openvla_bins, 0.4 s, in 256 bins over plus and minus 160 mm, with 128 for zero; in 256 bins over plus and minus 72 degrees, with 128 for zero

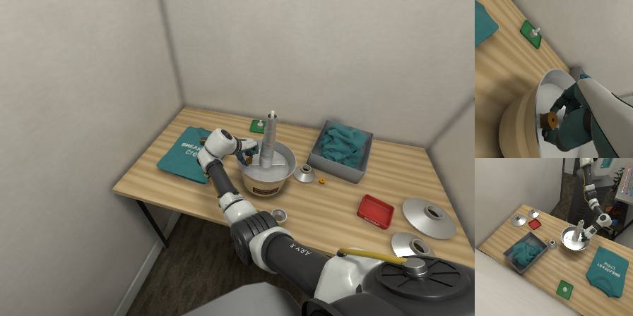R 46 6 835, 33 68 66, 47 -72 51, 13, tips 15 27 124, 15 65 125, 7 43 66, -10 40 58, -21 40 53. Base. Head -23 46. Camera 750, 0 -70 -72

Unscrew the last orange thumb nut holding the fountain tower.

128 129 127 127 85 69 0 128 135 126 129 121 126 128 129 126 128 128 128 128 129 127 128 128 128 128 128
